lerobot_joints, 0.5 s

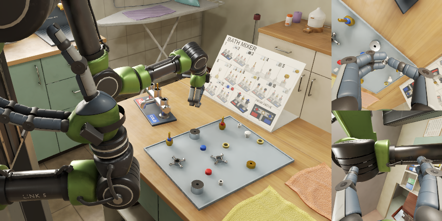R joints 2 -44 135 0 95 0, 76 -220 1464, -72 3 69, -69 2 -72, 126, tips 0 -75 146, 12 74 147, -12 74 147. L joints 26 2 95 -22 -66 -142, 468 451 989, -1 -3 -100, 49 87 -4, 2, tips 0 10 128, 12 -8 130, -12 -10 131. Torso joints 843. Base. Camera 220 -660 1666, 10 84 -53, 99 -11 0
{"right_j1.pos": 2.2, "right_j2.pos": -44.4, "right_j3.pos": 135.1, "right_j4.pos": -0.2, "right_j5.pos": 95.4, "right_j6.pos": 0.1, "right_grip.pos": 100, "right_thumb_x.pos": 0.0, "right_thumb_y.pos": -74.9, "right_thumb_z.pos": 145.6, "right_index_x.pos": 11.5, "right_index_y.pos": 73.7, "right_index_z.pos": 146.7, "right_middle_x.pos": -11.5, "right_middle_y.pos": 73.7, "right_middle_z.pos": 146.7, "left_j1.pos": 26.2, "left_j2.pos": 2.3, "left_j3.pos": 94.5, "left_j4.pos": -22.2, "left_j5.pos": -65.6, "left_j6.pos": -141.8, "left_grip.pos": 2, "left_thumb_x.pos": 0.0, "left_thumb_y.pos": 10.0, "left_thumb_z.pos": 128.5, "left_index_x.pos": 11.5, "left_index_y.pos": -8.4, "left_index_z.pos": 130.1, "left_middle_x.pos": -11.5, "left_middle_y.pos": -9.8, "left_middle_z.pos": 130.9, "t1.pos": 843.4, "forward.pos": 0.0, "left.pos": 0.0, "turn_left.pos": 0.0}

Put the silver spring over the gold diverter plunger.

{"right_j1.pos": 2.1, "right_j2.pos": -44.4, "right_j3.pos": 135.2, "right_j4.pos": -0.2, "right_j5.pos": 95.4, "right_j6.pos": 0.0, "right_grip.pos": 100, "right_thumb_x.pos": 0.0, "right_thumb_y.pos": -74.8, "right_thumb_z.pos": 145.6, "right_index_x.pos": 11.5, "right_index_y.pos": 73.6, "right_index_z.pos": 146.8, "right_middle_x.pos": -11.5, "right_middle_y.pos": 73.6, "right_middle_z.pos": 146.8, "left_j1.pos": 44.7, "left_j2.pos": 3.4, "left_j3.pos": 99.7, "left_j4.pos": -14.5, "left_j5.pos": -69.0, "left_j6.pos": -155.9, "left_grip.pos": 0, "left_thumb_x.pos": 0.0, "left_thumb_y.pos": 8.3, "left_thumb_z.pos": 127.1, "left_index_x.pos": 11.5, "left_index_y.pos": -7.2, "left_index_z.pos": 129.5, "left_middle_x.pos": -11.5, "left_middle_y.pos": -6.2, "left_middle_z.pos": 128.5, "t1.pos": 843.4, "forward.pos": -0.2, "left.pos": 0.1, "turn_left.pos": 0.0}
